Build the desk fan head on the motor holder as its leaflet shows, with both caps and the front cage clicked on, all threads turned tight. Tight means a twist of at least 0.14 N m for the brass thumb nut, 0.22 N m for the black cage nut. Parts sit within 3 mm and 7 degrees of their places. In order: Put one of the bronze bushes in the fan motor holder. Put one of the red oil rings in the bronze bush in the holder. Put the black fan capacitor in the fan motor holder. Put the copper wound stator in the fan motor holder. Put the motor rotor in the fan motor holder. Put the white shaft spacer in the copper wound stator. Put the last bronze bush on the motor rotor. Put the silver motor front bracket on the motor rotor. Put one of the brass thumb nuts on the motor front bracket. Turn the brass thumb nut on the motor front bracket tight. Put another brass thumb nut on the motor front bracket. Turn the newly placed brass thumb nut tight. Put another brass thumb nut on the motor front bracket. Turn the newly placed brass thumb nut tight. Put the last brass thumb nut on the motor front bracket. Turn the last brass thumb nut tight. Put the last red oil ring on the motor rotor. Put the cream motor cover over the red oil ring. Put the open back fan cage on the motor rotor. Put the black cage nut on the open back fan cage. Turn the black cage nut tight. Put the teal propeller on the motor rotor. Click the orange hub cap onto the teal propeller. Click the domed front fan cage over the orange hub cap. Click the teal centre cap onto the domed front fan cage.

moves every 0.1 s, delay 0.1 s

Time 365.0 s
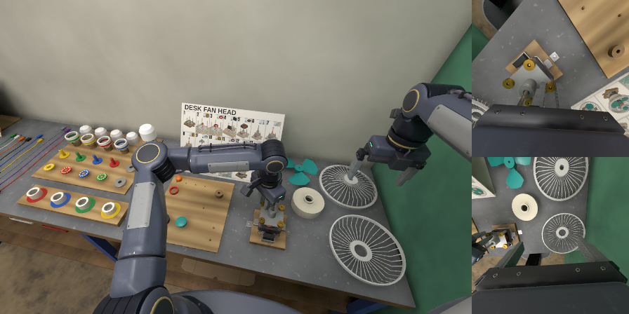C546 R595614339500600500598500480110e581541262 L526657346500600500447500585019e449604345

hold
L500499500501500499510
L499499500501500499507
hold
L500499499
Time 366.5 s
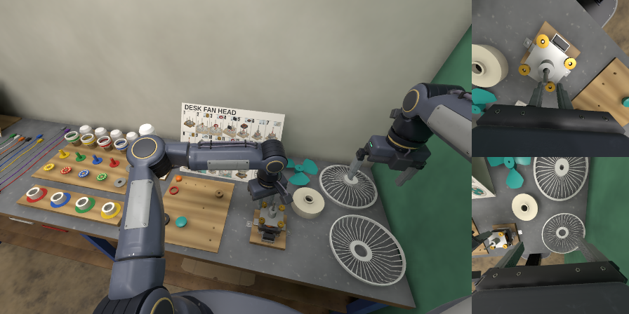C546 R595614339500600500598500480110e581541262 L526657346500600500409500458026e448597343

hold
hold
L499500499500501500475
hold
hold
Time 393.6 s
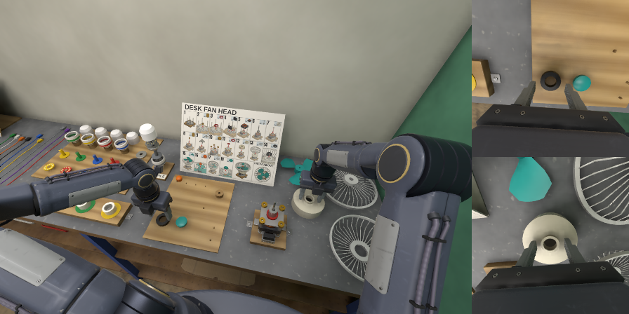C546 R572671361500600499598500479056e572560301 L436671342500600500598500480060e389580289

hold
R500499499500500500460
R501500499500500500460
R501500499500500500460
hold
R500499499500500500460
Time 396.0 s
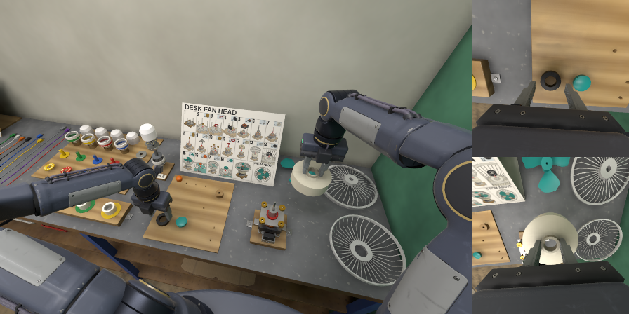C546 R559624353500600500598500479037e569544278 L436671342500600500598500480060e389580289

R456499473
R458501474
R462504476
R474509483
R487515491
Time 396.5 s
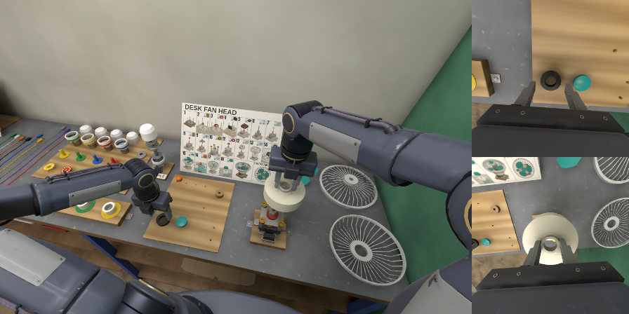C546 R536625340500600500598500479037e565540271 L436671343500600500598500480060e389580289

R496525495
R500531498
R501531499
R501526499 L501499499
R501518498
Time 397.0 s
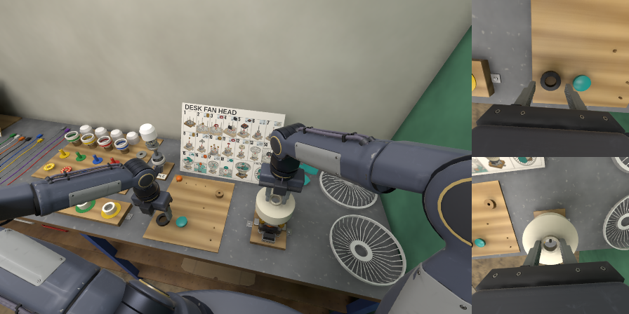C546 R533638337500600499598500479037e562542275 L436671343500600500598500480060e389580289

R501511499
hold
hold
hold
hold
hold
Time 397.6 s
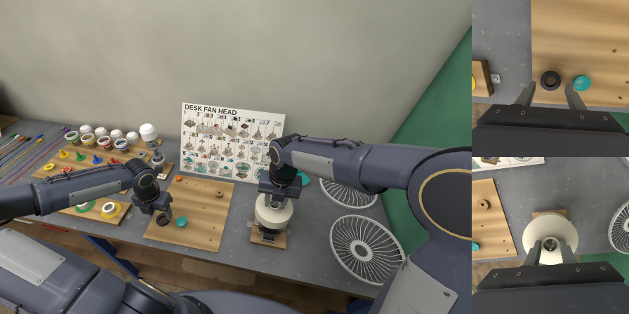C546 R533644337500600500598500479037e561543278 L436671343500600500598500480060e389580289

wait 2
R502500498
R502501498
R501504498
R501508499
R501508499
R501506499
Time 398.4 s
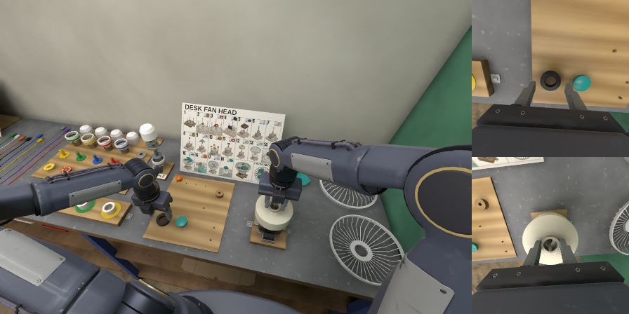C546 R533646337500600499598500479037e560543278 L436671343500600500598500480060e389580289

R500504498
R500504499
hold
R501500499
hold
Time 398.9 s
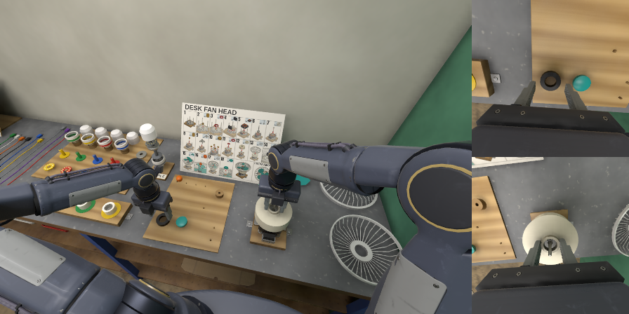C546 R533649337500600500598500479037e560544280 L436671343500600500598500480060e389580289

hold
R501506499
R501513499
R501513498
R500509499
hold
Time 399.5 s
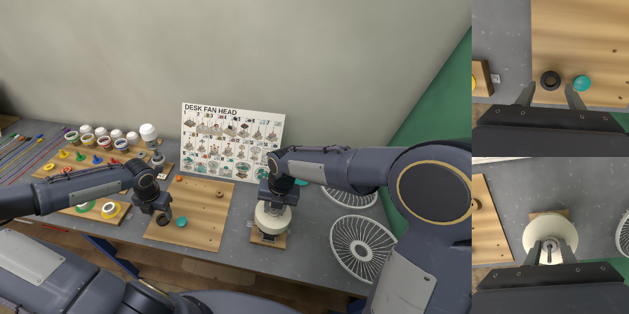C546 R533653337500600499598500479037e559545282 L436671342500600500598500480060e389580289

R501500499
hold
hold
R501500499500500500511
hold
hold
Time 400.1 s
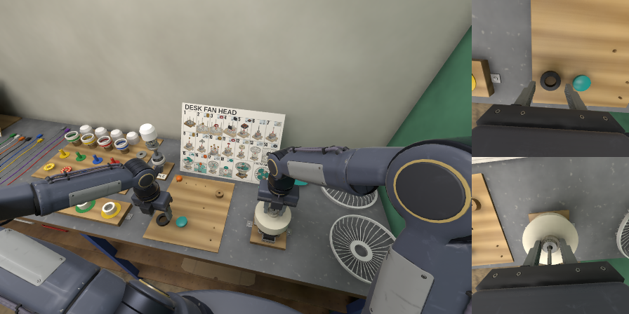C546 R533654337500600499598500479038e559545283 L436671343500600500598500480060e389580289

hold
hold
hold
R500485498
R500471498
R500461499
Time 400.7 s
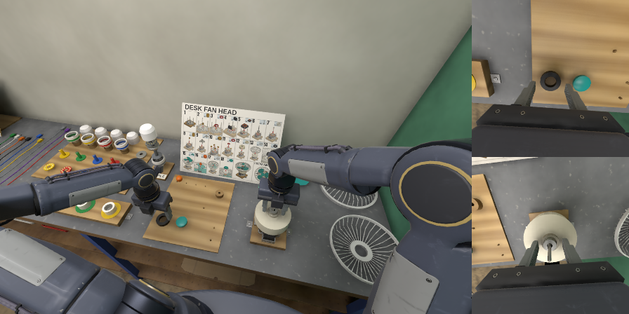C546 R533650337500600499598500479048e559544281 L436671342500600500598500480060e389580289

R503459499
R511466497
R521474493500500500526
R536483489
R548489485
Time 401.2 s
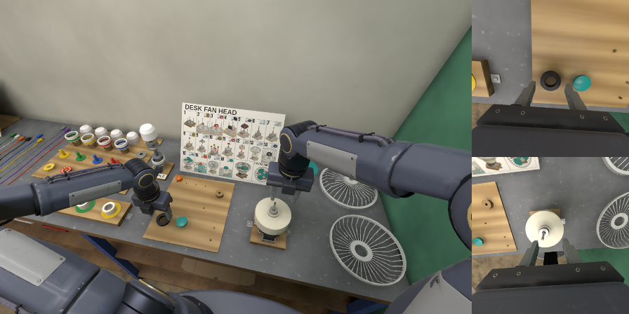C546 R539633335500600500598500479048e565540271 L436671343500600500598500480060e389580289

R554494484
R556496483
R553498484
R555499483
R554502484
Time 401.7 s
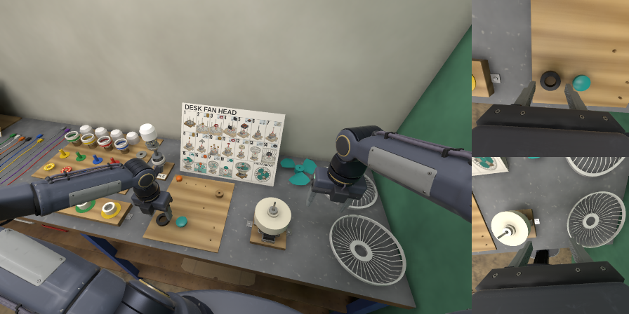C546 R567630328500600500598500479074e578539258 L436671343500600500598500480060e389580289

R555506483
R553512484
R551518485
R545528487
R539537488
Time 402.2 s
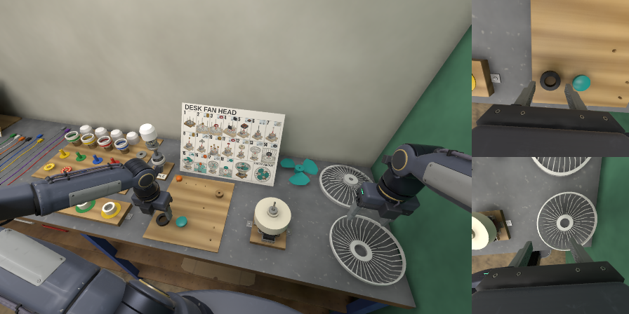C546 R595637320499600500598500479074e583540252 L436671343500600500598500480060e389580290

R529545491
R520548493
R511545495e503510533
R505539497
R501525499
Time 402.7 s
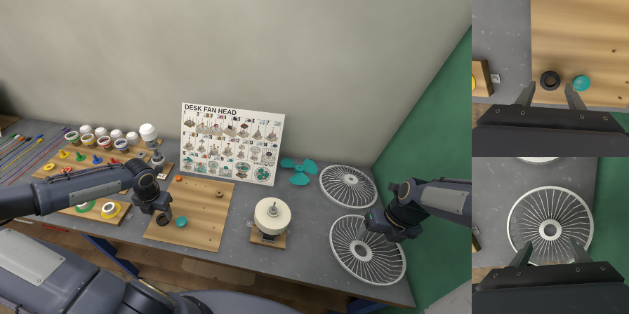C546 R606661317500600499598500479074e586544266 L436671343500600500598500480060e389580289

R501514499
R500505499
hold
hold
hold
R500511500
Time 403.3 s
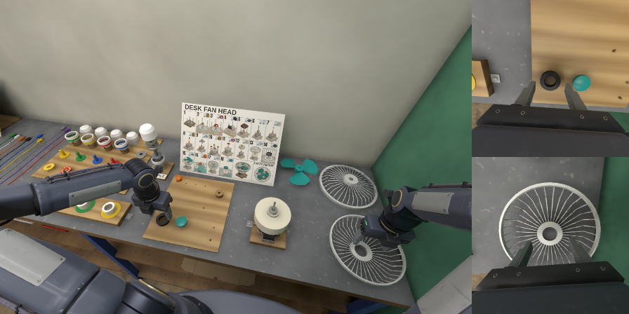C546 R606666316500600500598500479074e587546272 L436671343500600500598500480060e389580289

R500522500
R499527499500499500500
R499525499
R500519499
R501512499
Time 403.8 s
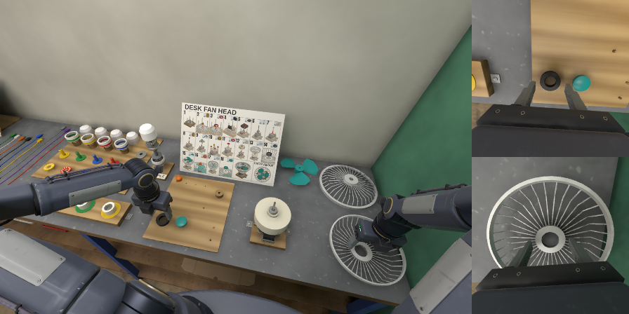C546 R606676317500600500598500480074e589551280 L436671343500600500598500480060e389580289

R501505499
R500501500
R500500500500500500460
R500500500500500500460
R500500499501500500460
